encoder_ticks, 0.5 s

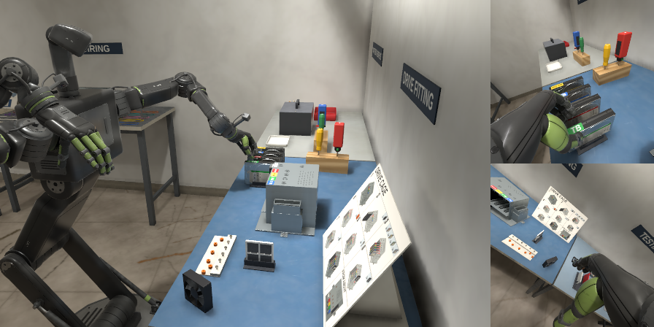R joints 58 102 -14 128 103 -88 34, 310 -367 380, 0 0 -100, 100 0 0, 96, tips 15 -12 123, 21 106 124, 4 106 125, -13 107 122, -28 104 102. L joints 104 56 -122 105 -134 84 -27, 539 393 140, 46 1 -89, -7 -100 -5, 34, tips 15 -22 124, 21 -71 126, 4 -72 126, -13 -72 122, -28 -74 110. Torso joints 420. Base. Camera 828 -1040 676, -21 91 -37, 98 21 -3
2703,3203,1884,3504,3215,1041,2440,96,15,-12,123,21,106,124,4,106,125,-13,107,122,-28,104,102,3227,2683,654,3245,527,3003,1746,34,15,-22,124,21,-71,126,4,-72,126,-13,-72,122,-28,-74,110,420,0,0,2048

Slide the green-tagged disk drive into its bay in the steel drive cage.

2703,3203,1884,3504,3215,1042,2439,96,15,-12,123,21,106,124,4,106,125,-13,107,122,-28,104,102,3177,2647,655,3172,519,2951,1750,35,15,-22,124,21,-71,126,4,-72,126,-13,-72,122,-28,-74,110,420,0,0,2048
